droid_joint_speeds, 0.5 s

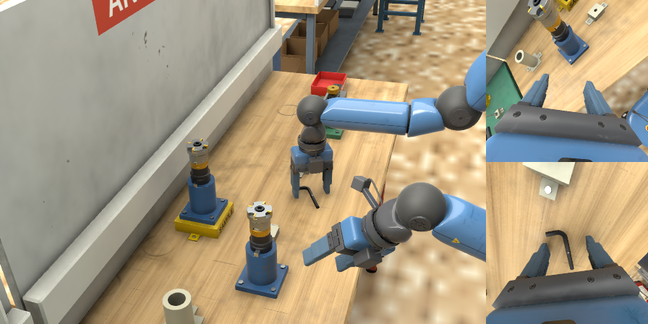R joints 6 25 66 0 -91 -114, 583 -269 16, 0 0 -100, -95 -30 0, 70. L joints -4 -2 117 12 -74 115, 546 139 151, 63 -24 -74, -76 -41 -51, 68. Torso joints 770. Camera 563 915 849, 13 -83 -53, -99 -13 -5

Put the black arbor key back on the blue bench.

[0.00, -0.43, 0.90, 0.01, 0.04, 0.00, 0.25, 0.00, 0.00, 0.00, 0.00, 0.00, 0.00, 0.28, 0.000]
